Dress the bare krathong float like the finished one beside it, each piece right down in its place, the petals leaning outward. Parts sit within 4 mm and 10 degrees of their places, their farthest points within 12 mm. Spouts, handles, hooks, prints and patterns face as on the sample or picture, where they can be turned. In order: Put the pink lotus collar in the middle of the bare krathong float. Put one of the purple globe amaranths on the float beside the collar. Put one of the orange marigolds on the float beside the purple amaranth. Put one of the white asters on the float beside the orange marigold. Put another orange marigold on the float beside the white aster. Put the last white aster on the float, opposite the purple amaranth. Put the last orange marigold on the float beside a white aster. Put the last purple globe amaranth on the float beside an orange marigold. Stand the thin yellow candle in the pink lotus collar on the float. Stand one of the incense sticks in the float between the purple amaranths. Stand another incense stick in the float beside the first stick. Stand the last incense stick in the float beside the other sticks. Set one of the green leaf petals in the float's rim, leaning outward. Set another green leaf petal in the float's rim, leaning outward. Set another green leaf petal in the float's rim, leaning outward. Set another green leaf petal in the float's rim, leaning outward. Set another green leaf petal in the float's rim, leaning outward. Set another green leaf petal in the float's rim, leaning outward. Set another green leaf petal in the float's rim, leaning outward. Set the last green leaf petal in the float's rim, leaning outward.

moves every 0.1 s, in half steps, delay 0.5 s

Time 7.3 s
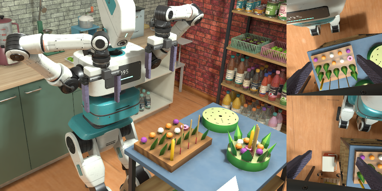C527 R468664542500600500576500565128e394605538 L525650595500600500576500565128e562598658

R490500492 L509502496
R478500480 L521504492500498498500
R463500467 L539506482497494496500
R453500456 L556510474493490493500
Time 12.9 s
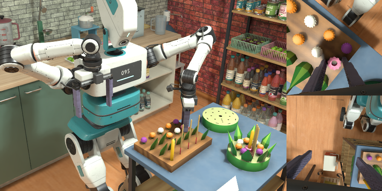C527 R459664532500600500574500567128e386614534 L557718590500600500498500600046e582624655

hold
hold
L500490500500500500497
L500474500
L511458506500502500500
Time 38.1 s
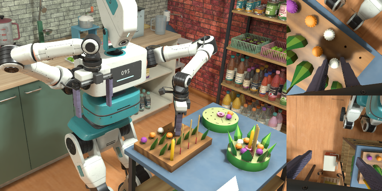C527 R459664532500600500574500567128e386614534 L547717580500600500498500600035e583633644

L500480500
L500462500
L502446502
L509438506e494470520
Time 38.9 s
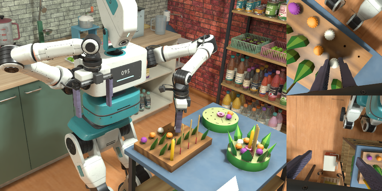C527 R459664532500600500574500567128e386614534 L547710580500600500498500600025e582630646

L609486578502544500500e509532598
L609492578502552498500e502530589
L609496578502554498500e500536580
L610502580502554500500e496538572
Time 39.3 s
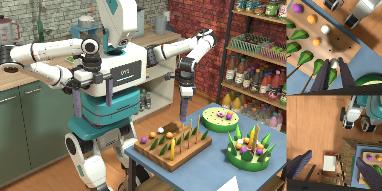C527 R459664532500600500574500567128e386614534 L560698589500600499504501600025e585629660

L612508580502554500500e492534563
L609512576502548498500
L595522569502534498500
L578532556502520498500
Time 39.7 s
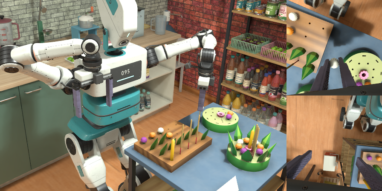C527 R459664532500600500574500567128e386614534 L584696606499600499540501592025e586637681

L550534535
L523530514
L509518502
hold
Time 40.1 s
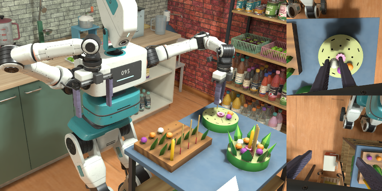C527 R459664532500600500574500567128e386614534 L604698621499600499567501575025e584644693

L500500500
hold
L500500500
L500502500
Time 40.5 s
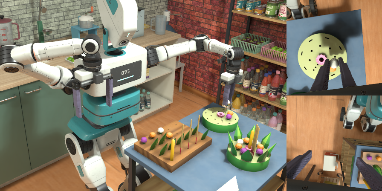C527 R459664532500600500574500567128e386614534 L614704627499600500571501570025e584647695

L500512500
L500520500
L500520500
L500516500
L500514500
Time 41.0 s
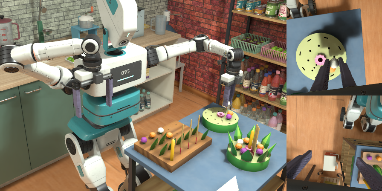C527 R459664532500600500574500567128e386614534 L614705627500600500571500571025e584647695

L500512500
L500508500
hold
hold
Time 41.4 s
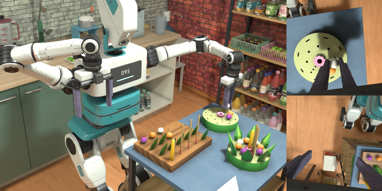C527 R459664532500600500574500567128e386614534 L614709627500600500571500571025e584648696

L500502500500502500510
hold
L500500500500500500500
hold
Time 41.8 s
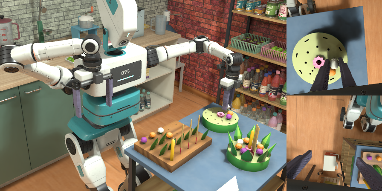C527 R459664532500600500574500567128e386614534 L614710627500600500571500571025e584649696

hold
hold
hold
L498486500
L498464500
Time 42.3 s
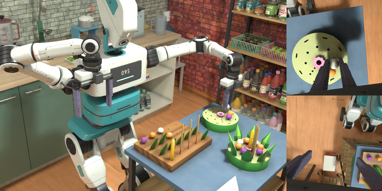C527 R459664532500600500574500567128e386614534 L614711627500600500571500570034e584649696

L495456495
L487464488
L482484483e502486489
L482504481e502488489
L489520488
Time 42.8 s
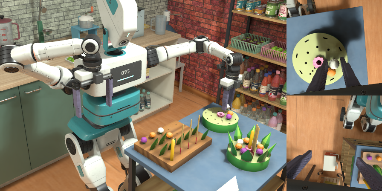C527 R459664532500600500574500567128e386614534 L613707627500600500571500570035e584648696

L495532495
L498534498
L500534502
L500526502
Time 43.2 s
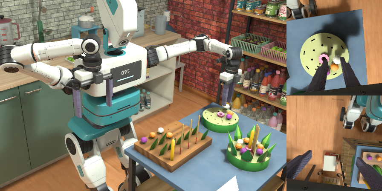C527 R459664532500600500574500567128e386614534 L611702624500600500571500570035e584645694

hold
hold
L500508500
hold
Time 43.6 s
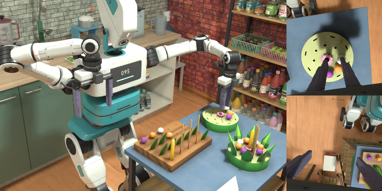C527 R459664532500600500574500567128e386614534 L609708623500600500571499570035e584647694

L500494500
L500476500
L485460489
L462452471
L437458451500490500500
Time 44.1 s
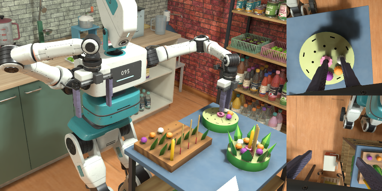C527 R459664532500600500574500567128e386614534 L610710623500600501571499570035e584647694

L413472434500476500500e507466456
L399486424500454500500e507460444
L396494421500428500500e507462431
L396500421498412502500e503462422
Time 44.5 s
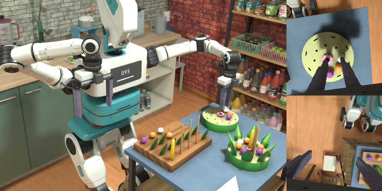C527 R459664532500600500574500567128e386614534 L607704622500600500571500570035e585645692

L396502421498406502500e497462415
L395506423498406502500e490460408
L394508421498408500500e481460404
L396512421498422500500e474464399
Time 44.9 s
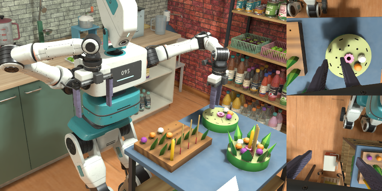C527 R459664532500600500574500567128e386614534 L585698605501600501543499590035e586637679

L396516421498444502500e467472396
L406524429498468502500e467484405
L421534440498486500500e469498418
L447536458e480508443
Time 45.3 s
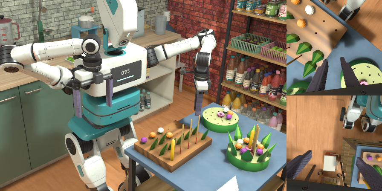C527 R459664532500600500574500567128e386614534 L562699588501600501474499597035e584628659

L473532477e492512471
L490522490e500510490
Le502504500
hold
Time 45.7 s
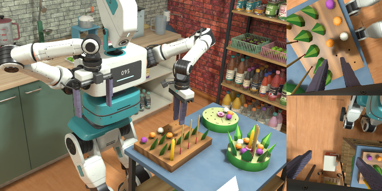C527 R459664532500600500574500567128e386614534 L543703574501600501448499586035e576623637

hold
L502500500
L502506500
L502516500
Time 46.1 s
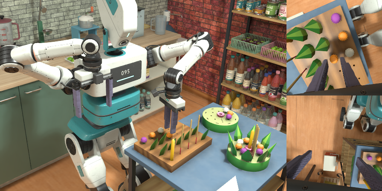C527 R459664532500600500574500567128e386614534 L537709570500600501448500585035e575625632

L500526500
L500534500
L500530500
L500520500
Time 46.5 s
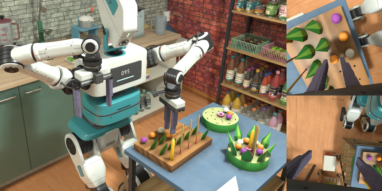C527 R459664532500600500574500567128e386614534 L537710570500600500448500585035e575625632

hold
hold
L500500500
hold
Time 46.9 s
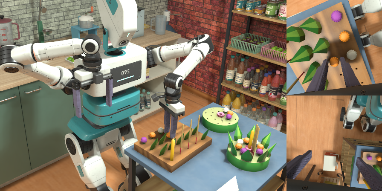C527 R459664532500600500574500567128e386614534 L538716570500600500448500585035e575628631

L500500500500500502497
L500500500500500502496
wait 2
L500500500500500500497
hold
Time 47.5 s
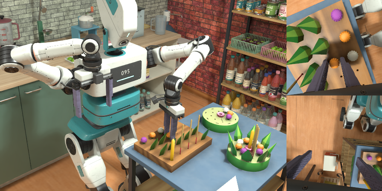C527 R459664532500600500574500567128e386614534 L538717570500600500448500585035e576629631

L500496500500500500497
L500482500
L500464500
L502450502
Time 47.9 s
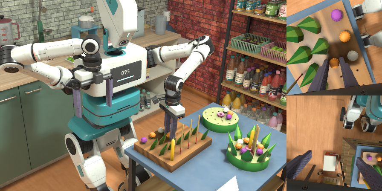C527 R459664532500600500574500567128e386614534 L538717570500600500448499585028e576629631

L507440505
L525440524500502500500e506474542
L550448545500508500500e518480568
L573464567500518500500
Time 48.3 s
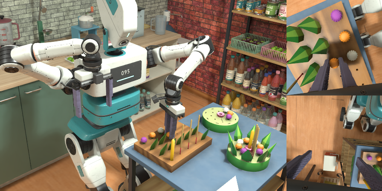C527 R459664532500600500574500567128e386614534 L538715570499600500448499585026e576628632

L587476580500530500500
L595484585502540498500
L597490587502546498500e524532607
L597494587502548500500e515538607
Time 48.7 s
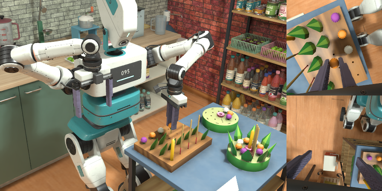C527 R459664532500600500574500567128e386614534 L542702573499600500449500586025e577623641

L595498589502548500500e506540601
L597500589502548498500e498542594
L597502587502546498500e493544585
L597508587502538498500e489546576
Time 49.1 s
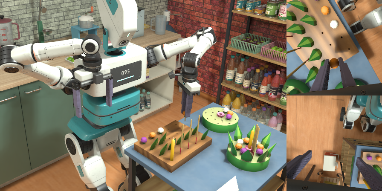C527 R459664532500600500574500567128e386614534 L561697591500600499472501596025e585629666

L595514585502530498500e486542564
L582522575502516498500e485532550
L567530560504506499500
L542532536
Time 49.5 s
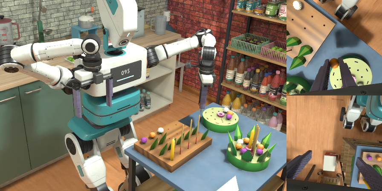C527 R459664532500600500574500567128e386614534 L582696610500600499508501600025e585639688

L520530516502500498500
L507516505
L502504502
hold
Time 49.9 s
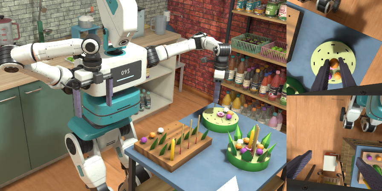C527 R459664532500600500574500567128e386614534 L601700627500600499526501597025e582647700

hold
L500510500
L500520498
L500520500
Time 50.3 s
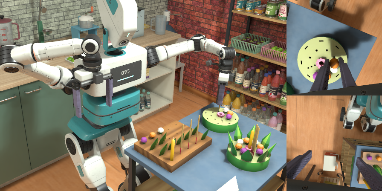C527 R459664532500600500574500567128e386614534 L605705631500600500527500596025e581648701

L500516500
L500514500
L502512500
L500508500
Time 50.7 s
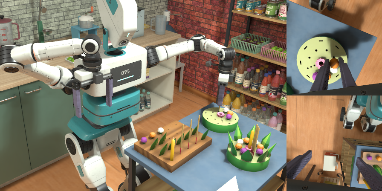C527 R459664532500600500574500567128e386614534 L605707631500600500526500596025e581649701

L500504500
hold
hold
L500500500500500500509
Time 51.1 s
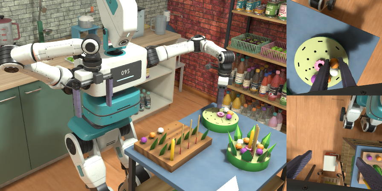C527 R459664532500600500574500567128e386614534 L605710631500600500526500596026e581650702

hold
hold
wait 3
L500488500
L500468500
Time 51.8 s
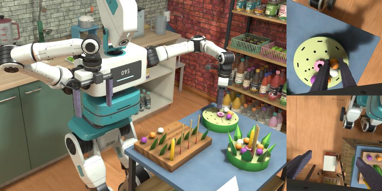C527 R459664532500600500574500567128e386614534 L605710631500600500526500596026e581650702

L499458494
L496464482500500502500
L493480477
L493502477
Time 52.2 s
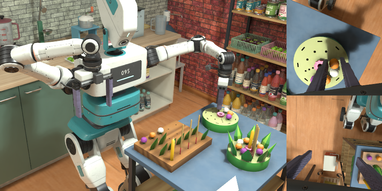C527 R459664532500600500574500567128e386614534 L605710631500600500526500596034e581650702

L495520483
L498532490
L500534498
L500534502
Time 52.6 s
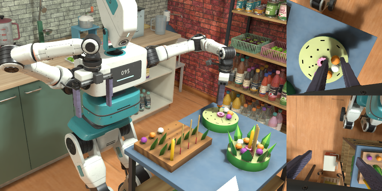C527 R459664532500600500574500567128e386614534 L605702628500600500527500596034e582647698

L500526502
L500514500
hold
hold
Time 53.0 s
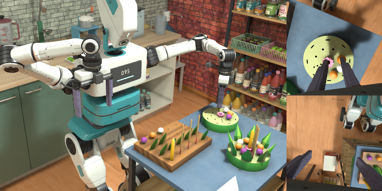C527 R459664532500600500574500567128e386614534 L604706625500600500527500596035e583647697

hold
L500488500
L495468497
L475454485e500476490
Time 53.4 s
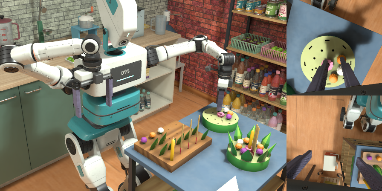C527 R459664532500600500574500567128e386614534 L604710625500600501526500596035e583648697

L451454469500498500500
L423464450500492500500
L402478438500480500500
L393488434500464500500
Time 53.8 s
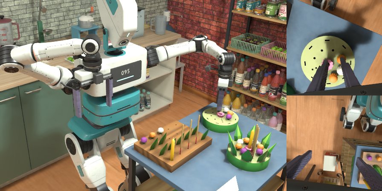C527 R459664532500600500574500567128e386614534 L604707625499600500526500596034e583648697

L389496433500452500500e507456431
L388500431498446502500e503454422
L388502431498442502500e497452413
L389508433498442502500e489454404
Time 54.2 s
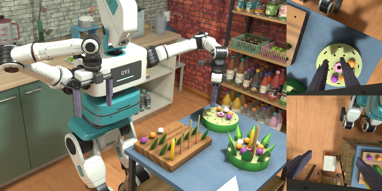C527 R459664532500600500574500567128e386614534 L585699613500600500515500599034e585641689

L389510433498446502500e479456396
L390514430498458502500e472462391
L393520432498472500500
L407528441498484502500
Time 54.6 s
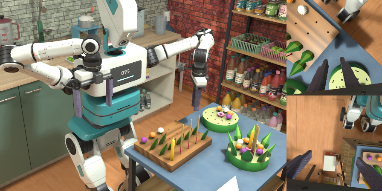C527 R459664532500600500574500567128e386614534 L563698600501600501480499598034e585630672

L425534454
L455534470
L479530486
L493518495
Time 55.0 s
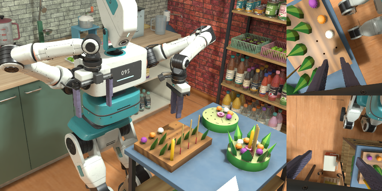C527 R459664532500600500574500567128e386614534 L539702586501600501450500587034e579622647

hold
hold
hold
L502506500
